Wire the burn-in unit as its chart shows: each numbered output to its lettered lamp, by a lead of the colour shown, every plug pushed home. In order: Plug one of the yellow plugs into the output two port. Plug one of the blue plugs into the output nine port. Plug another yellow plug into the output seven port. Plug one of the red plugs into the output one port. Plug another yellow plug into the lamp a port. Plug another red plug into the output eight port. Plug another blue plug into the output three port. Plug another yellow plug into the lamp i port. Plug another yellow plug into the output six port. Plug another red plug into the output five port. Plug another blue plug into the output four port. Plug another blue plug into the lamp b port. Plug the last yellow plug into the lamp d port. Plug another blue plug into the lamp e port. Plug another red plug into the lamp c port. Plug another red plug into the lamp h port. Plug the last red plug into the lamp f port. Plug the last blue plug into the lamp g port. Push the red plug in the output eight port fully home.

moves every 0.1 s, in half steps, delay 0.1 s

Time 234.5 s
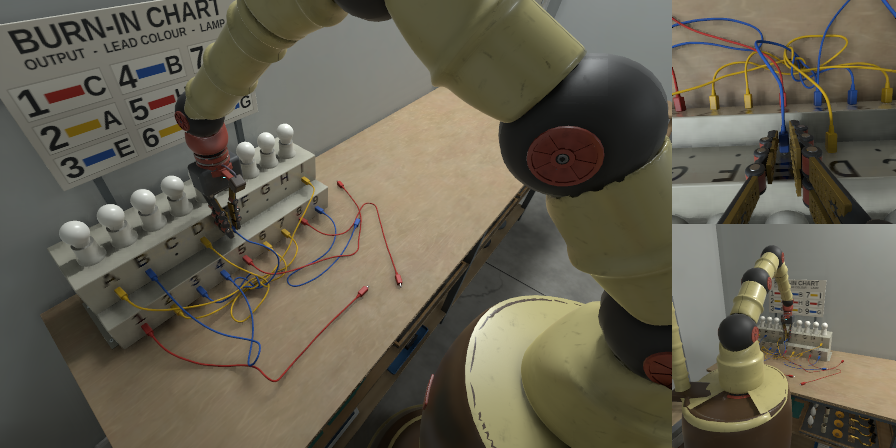C544 R444641389500600500434500425018e514507342

hold
hold
hold
R504502496500500502500
R506504495502500502476
R506502497
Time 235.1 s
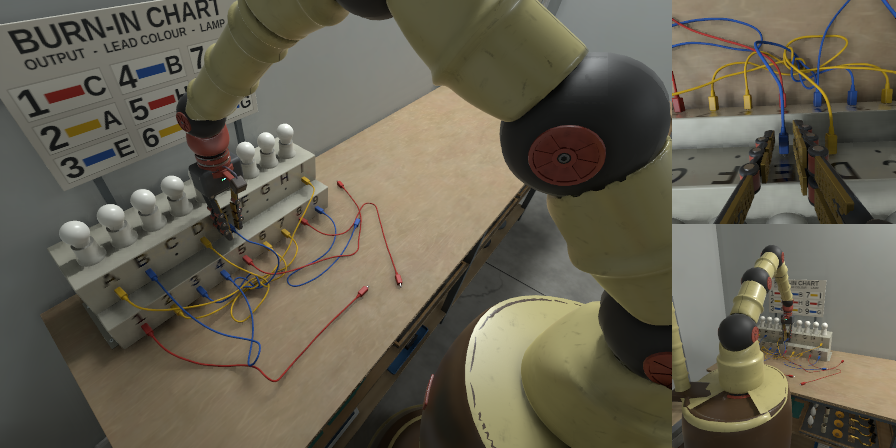C544 R445642389500600500434500425024e514507341

hold
hold
hold
hold
hold
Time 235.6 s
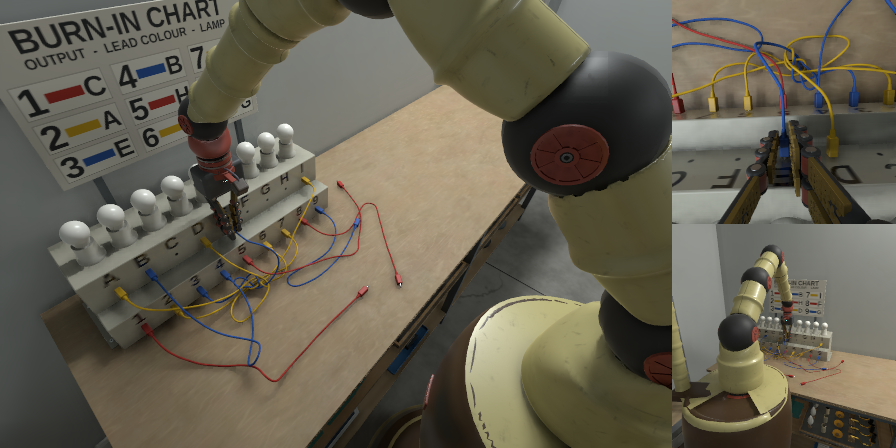C544 R445643389500600501434500425013e514506341

hold
hold
hold
hold
hold
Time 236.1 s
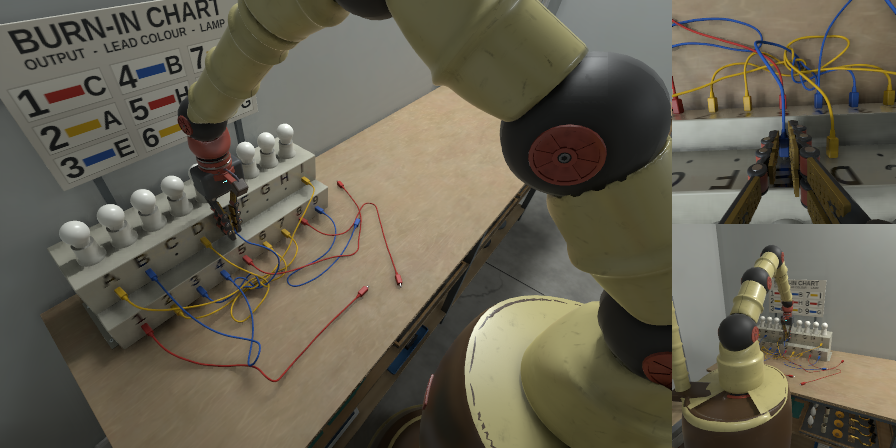C544 R445643389500600500434500425012e514507341

R500494502
R498492504502500502500
R493492507
R489490509504500504500
R487490513
R485488515
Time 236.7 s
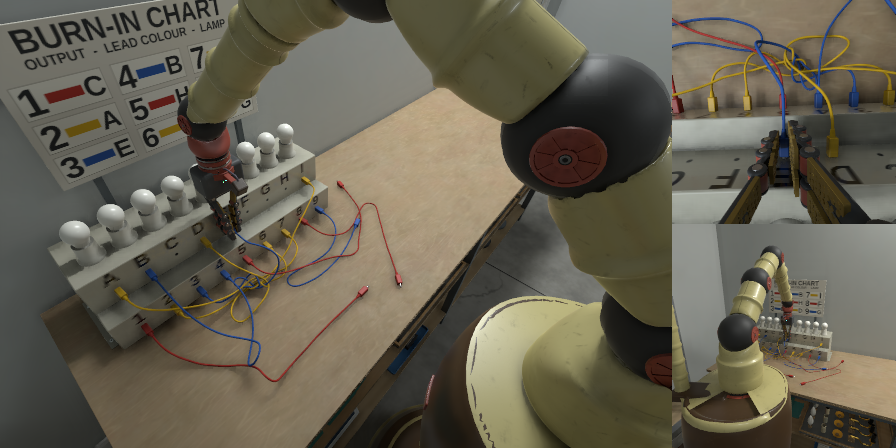C544 R445643389500600500434500425011e514507342

R483488517
hold
hold
R498492502
R504496494502500502500
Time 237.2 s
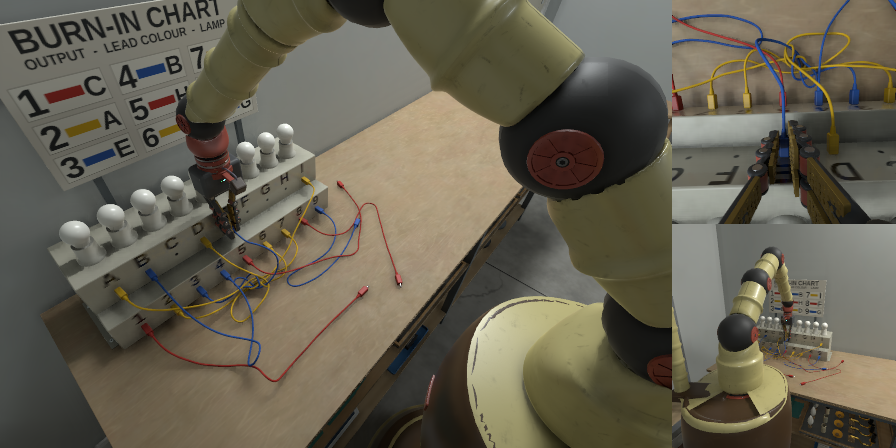C544 R444643390500600500434500425011e513509342

R506496495
R506496495
hold
hold
R504494498500500500500
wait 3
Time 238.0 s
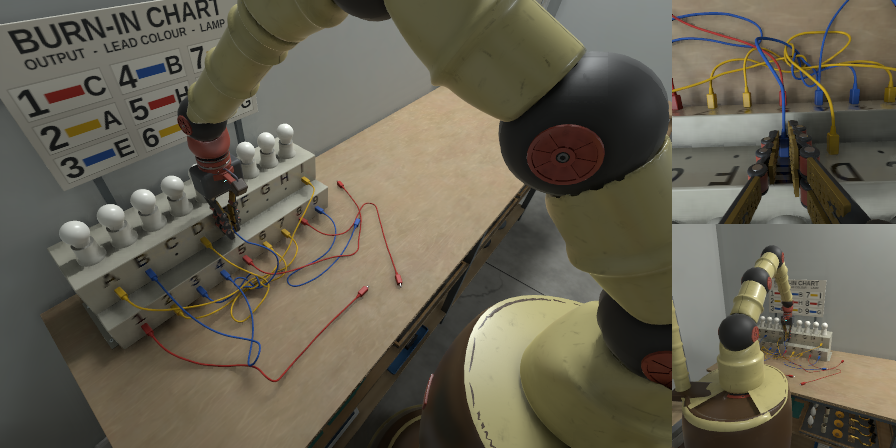C544 R444643390499600501434500425011e514507341

R502494496500500500513
hold
hold
hold
R502496498
hold
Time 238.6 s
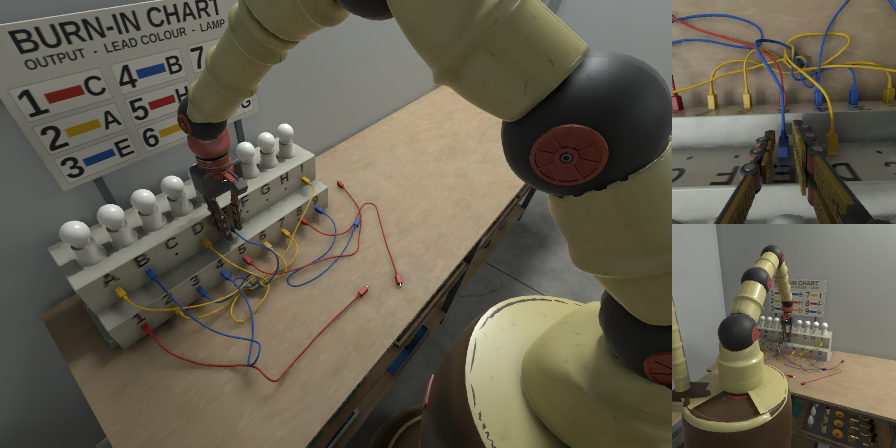C544 R444642389499600501434500425025e514507341

R502494498
R509482493
R515466489
R525450488
R546450484498508500519
